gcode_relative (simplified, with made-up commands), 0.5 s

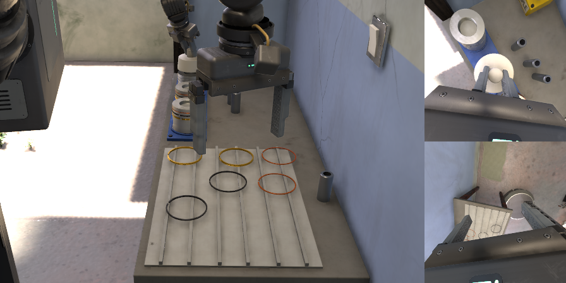R 418 -401 409, 0 0 -100, -97 -26 0, 110. L 518 711 174, 33 26 -91, 62 -79 0, 28. Base. Camera 270 -943 700, 17 86 -47, 98 -19 2

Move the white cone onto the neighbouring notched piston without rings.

T2 G91 G1 X-0.3 Y1.0 Z-16.0 A0.0 B0.0 C0.0 S14.7
